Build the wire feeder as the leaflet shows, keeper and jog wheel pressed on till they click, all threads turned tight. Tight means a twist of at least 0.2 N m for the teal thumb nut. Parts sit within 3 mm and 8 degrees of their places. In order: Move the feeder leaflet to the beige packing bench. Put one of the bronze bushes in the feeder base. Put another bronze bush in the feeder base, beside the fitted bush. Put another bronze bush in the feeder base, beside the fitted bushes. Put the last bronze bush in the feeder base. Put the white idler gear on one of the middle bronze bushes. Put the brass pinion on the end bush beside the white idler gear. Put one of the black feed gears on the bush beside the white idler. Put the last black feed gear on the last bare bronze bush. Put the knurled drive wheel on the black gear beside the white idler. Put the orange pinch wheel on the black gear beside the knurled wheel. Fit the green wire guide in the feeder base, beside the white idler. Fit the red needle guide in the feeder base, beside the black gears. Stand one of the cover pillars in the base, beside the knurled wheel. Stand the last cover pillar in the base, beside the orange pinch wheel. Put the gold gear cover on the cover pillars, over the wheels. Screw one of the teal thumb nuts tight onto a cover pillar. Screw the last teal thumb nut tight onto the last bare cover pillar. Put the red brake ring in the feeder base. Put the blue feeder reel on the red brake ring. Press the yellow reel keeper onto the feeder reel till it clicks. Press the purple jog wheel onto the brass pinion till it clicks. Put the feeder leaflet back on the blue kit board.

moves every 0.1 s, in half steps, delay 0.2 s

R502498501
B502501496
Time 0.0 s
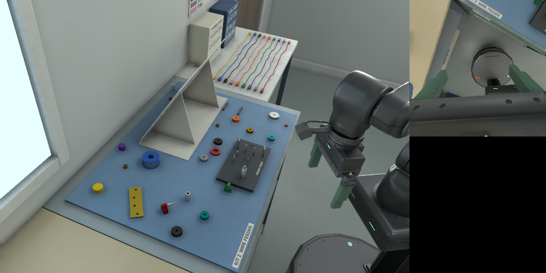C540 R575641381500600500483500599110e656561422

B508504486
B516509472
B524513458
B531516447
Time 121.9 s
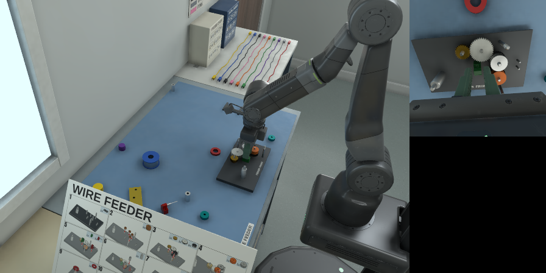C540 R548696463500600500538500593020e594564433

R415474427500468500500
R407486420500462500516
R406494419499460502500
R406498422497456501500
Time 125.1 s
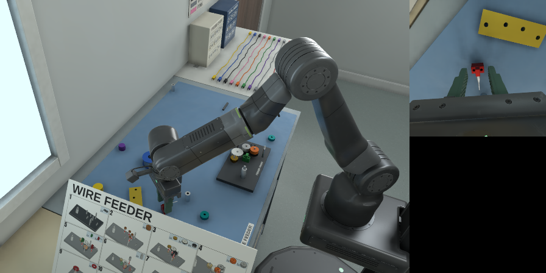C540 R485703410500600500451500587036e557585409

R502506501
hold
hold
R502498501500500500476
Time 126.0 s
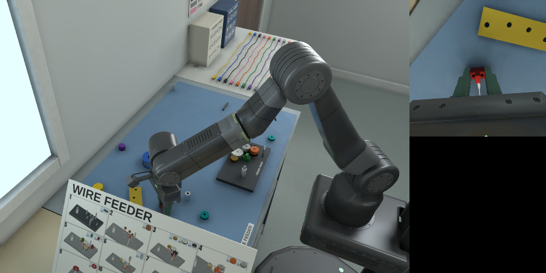C540 R485707410500600500451500587023e555587408

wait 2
R503480499
R505462503
R519438516500496500500
R534424534500492500500
R557428557500486500500
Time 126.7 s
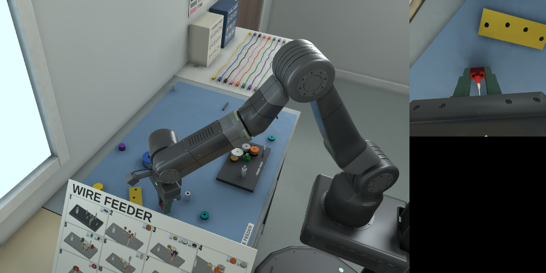C540 R485703410500600500451500587023e557585409

R577444575500482500500
R587460585500478500500
R589472589501476498500
R591480590501476498500
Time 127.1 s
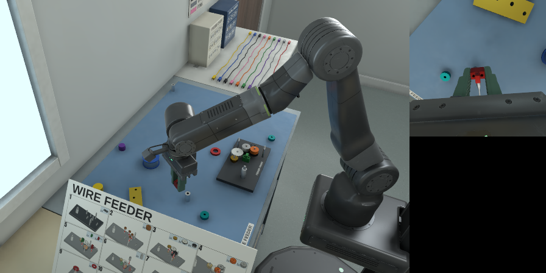C540 R496689421500600500443500582023e571575416

R591484590501474498500
R591490590501474498500
R591496590501474498500
R593500591502472501500
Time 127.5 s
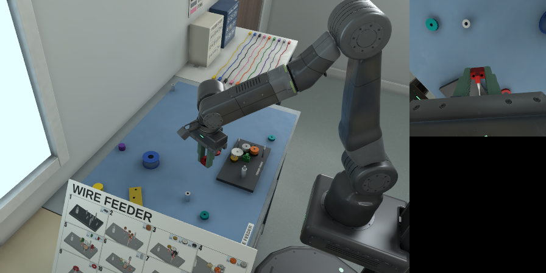C540 R515684440500600500429500570023e585567424

R592504593502472501500
R593510591503476499500
R589516589501478498500
R585522584501480498500
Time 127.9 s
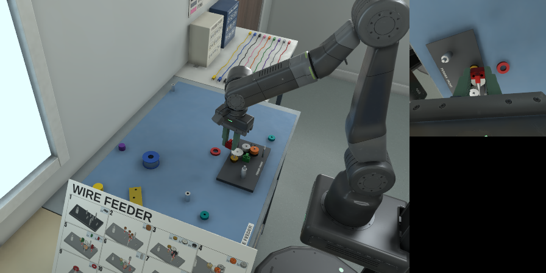C540 R534684460499600499416500554023e597563430

R574530576503484499500
R556540556503488499500
R535548535503492499500
R516542516501496498500
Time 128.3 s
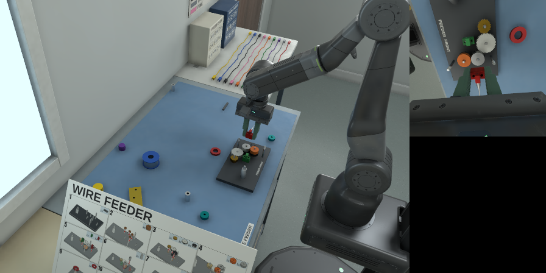C540 R552689478500600500409500542023e601563436

R504530505
R502516501
hold
hold
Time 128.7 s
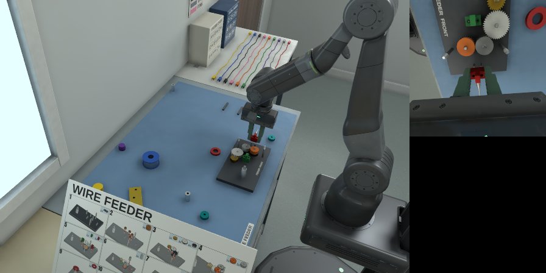C540 R557697482500600500408500538023e595565442

R501498498
hold
hold
R499500497
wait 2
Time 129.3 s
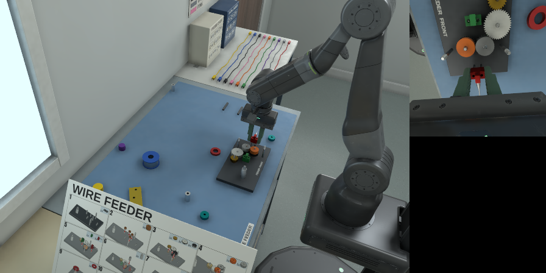C540 R557698482500600500408500538023e595565442

hold
R501500498
R501502498
R501506498
R501508498
R501508498
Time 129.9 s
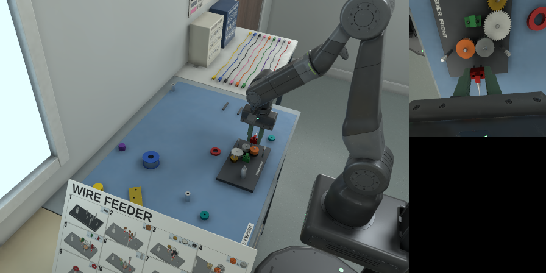C540 R556699482500600500408500538023e594565442

R500508500
R500510500
R501510498
R501510498
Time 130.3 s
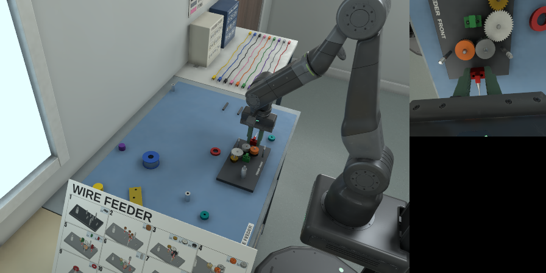C540 R556701482500600500408500538023e593566443

R500510500
R500508500
hold
hold
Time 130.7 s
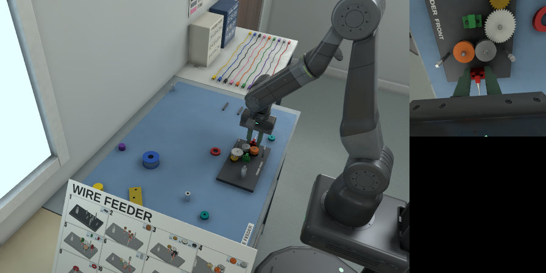C540 R556703482500600500408500538023e591567444

R501500498500500500510
R501500498500500500507
hold
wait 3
R500496500
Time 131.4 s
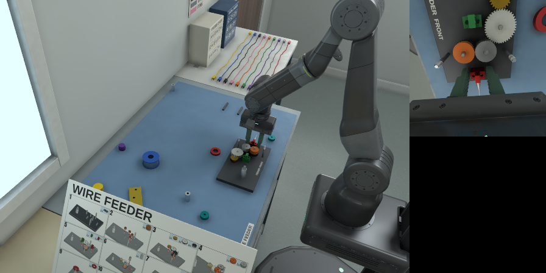C540 R556703482500600500408500538030e590567444

R500482500
R501462498
R493436489502508501500
R482422476500518500500
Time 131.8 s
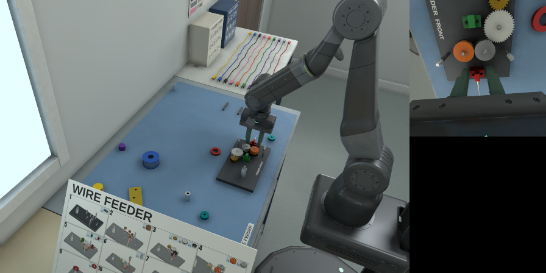C540 R556701482500600500408500538030e591567444

R460428453500532500500
R441444435500544500497
R432462423500550500500
R432476423497554501500
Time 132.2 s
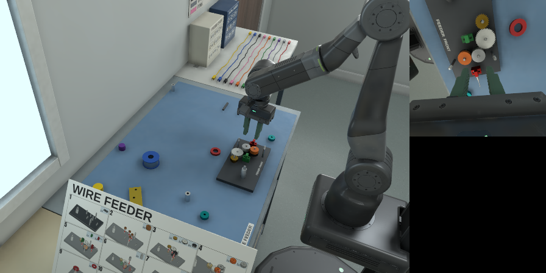C540 R550686475500600501416500554030e601562436

R432484423497558501500
R433490424497560501500
R432496426499560502500
R432500426499560502500
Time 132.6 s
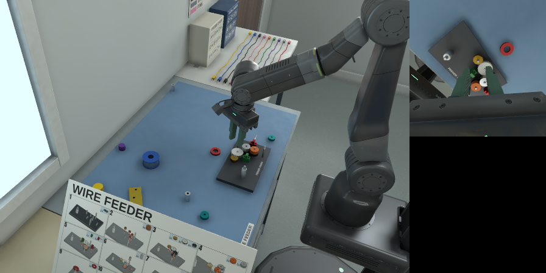C540 R535681458501600501445500584027e600562430

R432504426497560501500
R432506423497560501500
R432512423499558502500
R432520423499556502500
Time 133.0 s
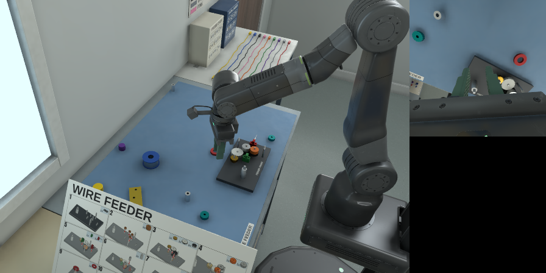C540 R520681442501600500487500599027e592564425

R434528427499550502500
R441536435497542501500
R458546452497530501500
R475552471499520502500
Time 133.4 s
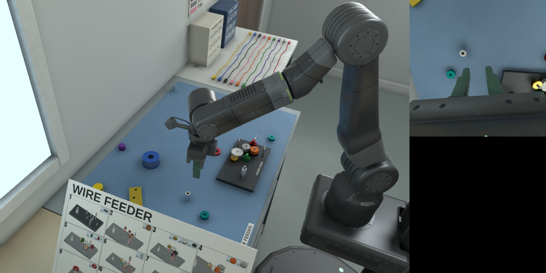C540 R506686426500600501526499597027e580569419

R491544488499510502500
R499530497
R502514501
hold
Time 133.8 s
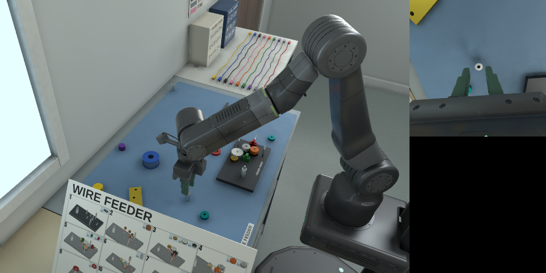C540 R501696420500600500538500592027e570575415

R503498502
hold
hold
hold
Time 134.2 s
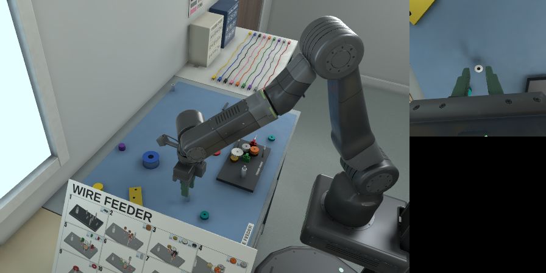C540 R501697420500600500538500592027e569576415

hold
R503498502
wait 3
R502504501
R502510501
R502520501
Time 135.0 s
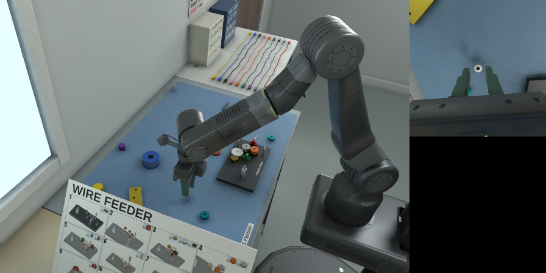C540 R501697421500600500538500592027e570575415

R503524502
R503522502
R502516501
hold
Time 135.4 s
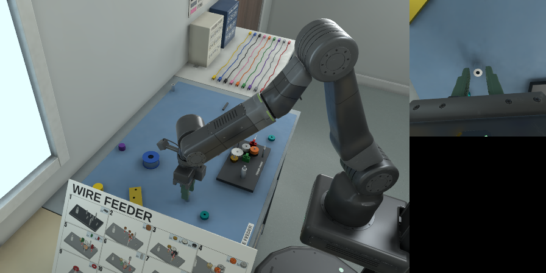C540 R501701421500600500538500592027e567577415

hold
R504498500500500500480
hold
R502498501
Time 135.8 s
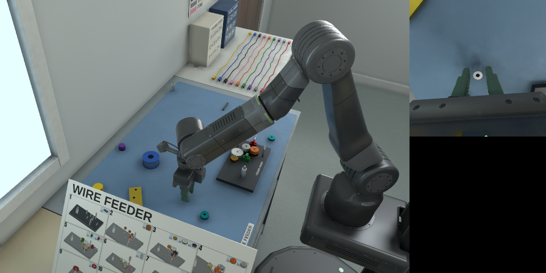C540 R501703421500600500538500592027e566578415

hold
hold
hold
R503484502
R509468508
